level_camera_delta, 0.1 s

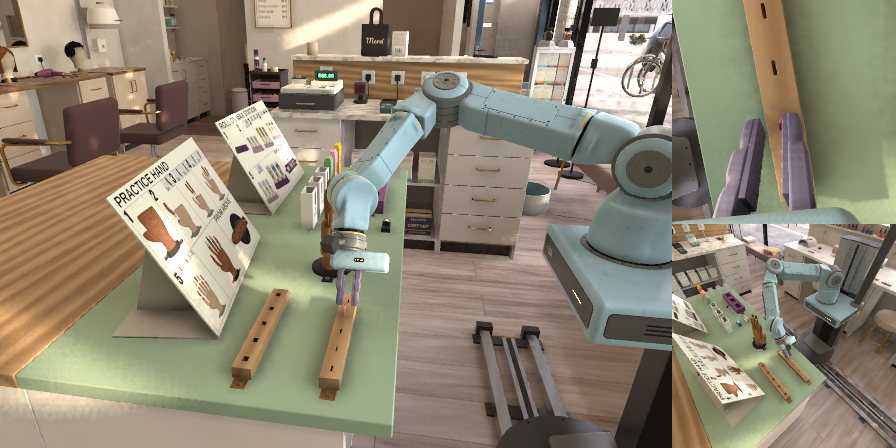R 16 458 710, -9 82 -57, -99 1 16, 15. Base. Camera 514, 0 40 92, 100 0 0

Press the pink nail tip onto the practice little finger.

R501506498500500500500 B500500500
